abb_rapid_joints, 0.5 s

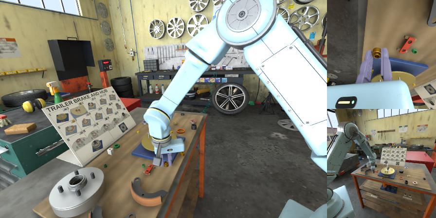R joints -5 33 15 112 -25 43 51, 509 132 67, 0 0 -100, 54 84 0, 18. Torso joints 503. Base. Camera 137 382 451, 76 -55 -36, -61 -79 -8
MoveAbsJ [-5.4,32.7,14.8,112.2,-24.8,42.6,50.7], vmax, fine, tool0;
g_MoveTo 17.7;
Set_torso [502.8];
Set_base [0.0,0.0,0.0];

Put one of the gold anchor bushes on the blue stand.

MoveAbsJ [1.8,36.3,10.8,95.7,-24.4,56.9,49.9], vmax, fine, tool0;
g_MoveTo 7.9;
Set_base [-0.1,0.2,0.0];
